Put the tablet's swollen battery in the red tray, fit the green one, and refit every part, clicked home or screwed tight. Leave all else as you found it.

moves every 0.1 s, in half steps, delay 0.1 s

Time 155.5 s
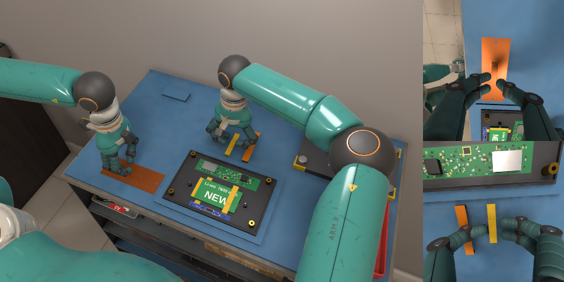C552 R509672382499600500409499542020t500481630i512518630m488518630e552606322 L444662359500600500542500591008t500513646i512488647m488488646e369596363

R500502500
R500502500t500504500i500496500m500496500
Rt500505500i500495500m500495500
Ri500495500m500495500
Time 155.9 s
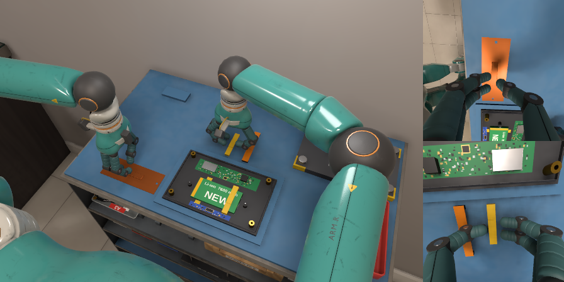C552 R509672382499600500409499542019t500482630i512518631m488518631e552606322 L444662359500600500542500591008t500513646i512488647m488488646e369596363

Rt500503500i500495500m500495500
Rt500503500i500495500m500495500
Rt500503500i500495500m500495500
Rt500499500i500495500m500499500
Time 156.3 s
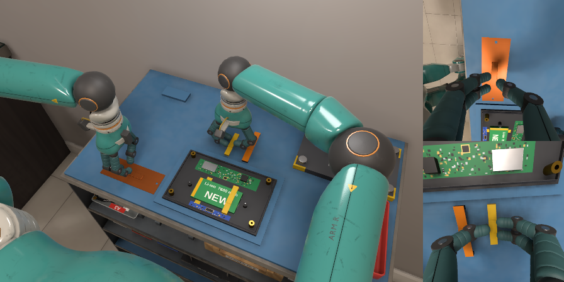C552 R509673382499600500409499542008t500487630i512511631m488512631e552606322 L444662359500600500542500591008t500513646i512488647m488488646e369596363

Rt500501499i500499499m500499499
Rt500503497i500498498m500498498
Rt500504497m500498498
Rt500505497i500496498m500496498
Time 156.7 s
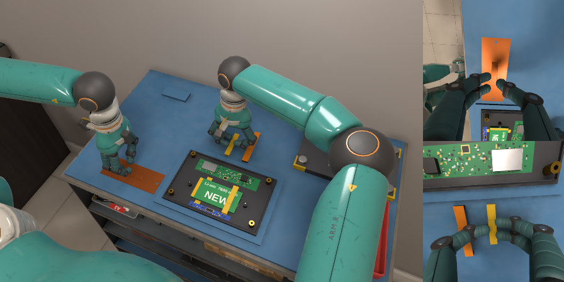C552 R509672382499600500409499542007t500486630i512510631m488511630e552606322 L444662359500600500542500591008t500513646i512488647m488488646e369596363

hold
Rt500506497m500495498
hold
hold
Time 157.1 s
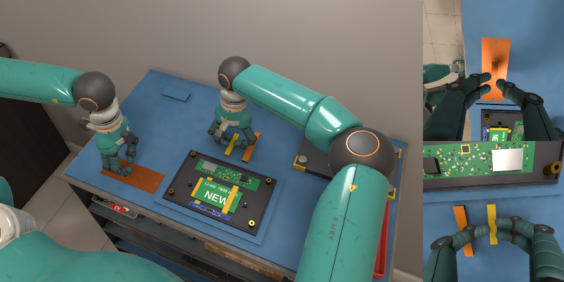C552 R509672382499600500409499542007t500486630i512511631m488511630e552606322 L444662359500600500542500591008t500513646i512488647m488488646e369596363

R500498500
R500494500
R500488500
R500482500
R496470495
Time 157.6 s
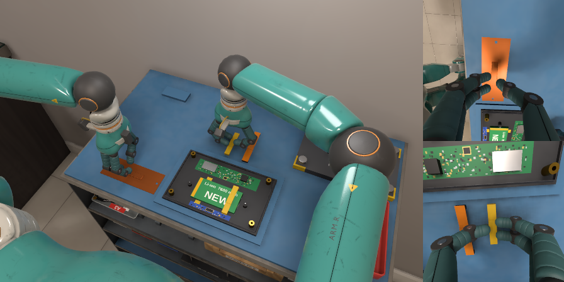C552 R509671382499600500409499542007t500487630i512511631m488511631e552606322 L444662359500600500542500591008t500513646i512488647m488488646e369596363

R491458484
R475466456e512470486
R459482425i500495497e519470481
R449492407e520470479
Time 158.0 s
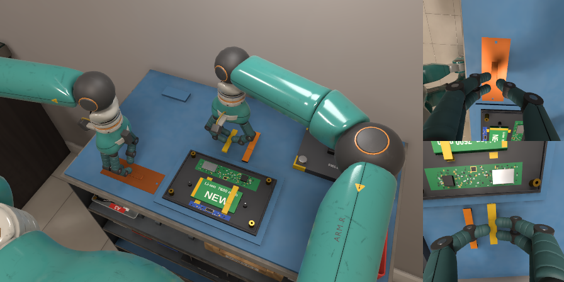C552 R506664377499600500409499542007t500487630i512511631m488511631e554601320 L444662359500600500542500591008t500513646i512488647m488488646e369596363

R444498400e513474483
R448498405
R454502416
R469510443
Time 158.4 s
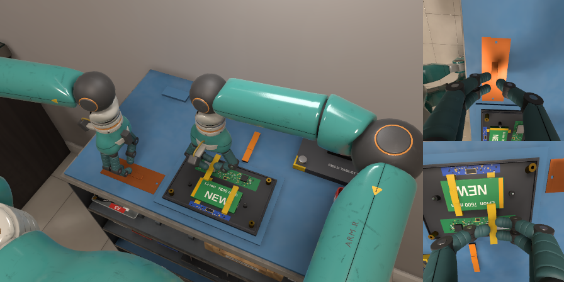C552 R494663356499600500409499542007t500487630i512511631m488511631e557595316 L444662359500600500542500591008t500513646i512488647m488488646e369596363

R484518471
R494516489
hold
R500502500500498500500
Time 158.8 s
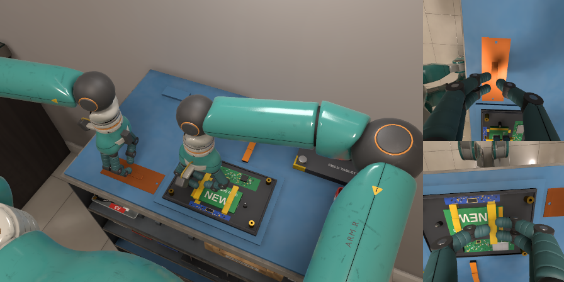C552 R489666347499600500409499543007t500487630i512511631m488511631e556595317 L444662359500600500542500591008t500513646i512488647m488488646e369596363

hold
hold
R500500500
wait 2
R500506500
R501514502500502500500
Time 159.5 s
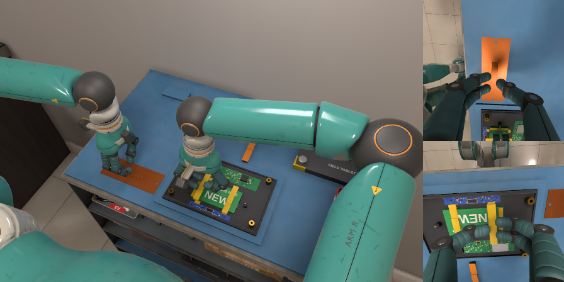C552 R489666347499600500409499542007t500487630i512511631m488511631e556595317 L444662359500600500542500591008t500513646i512488647m488488646e369596363

R501516502
R501512502
R500508500
R500506500
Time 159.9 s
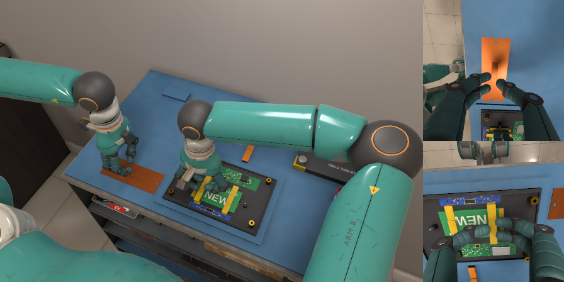C552 R489669348499600500409499542007t500487630i512511631m488511631e556597317 L444662359500600500542500591008t500513646i512488647m488488646e369596363

R500504500
R500502500
hold
hold
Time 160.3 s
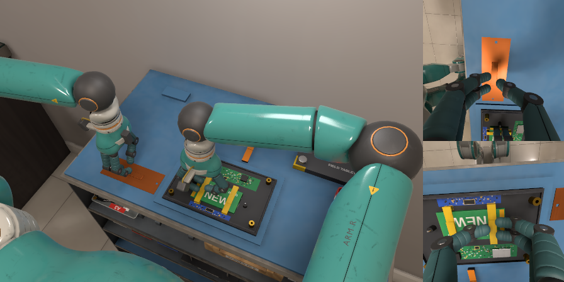C552 R490670348499600500409499542007t500486630i512511631m488511631e556598317 L444662359500600500542500591008t500513646i512488647m488488646e369596363

R500500500
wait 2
R500504500t500507496i500493496m500494498
R500508500t500508495m500494497e496498501
R500512500
R500516500
R500518500
R500520500
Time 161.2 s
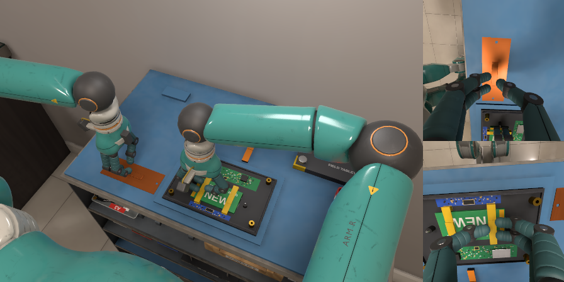C552 R489671348499600500409499542007t500486629i512510630m488510630e556597317 L444662359500600500542500591008t500513646i512488647m488488646e369596363

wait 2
R500510500
R502502499
R502498499
R500494500
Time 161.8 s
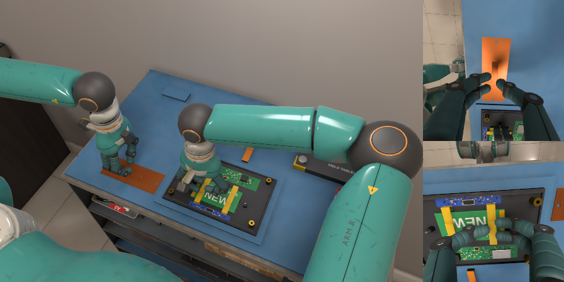C552 R490671348499600500409499542007t500486629i512510630m488510630e556597317 L444662359500600500542500591008t500513646i512488647m488488646e369596363

R500494500m500493497
R500494500
R500494500
hold
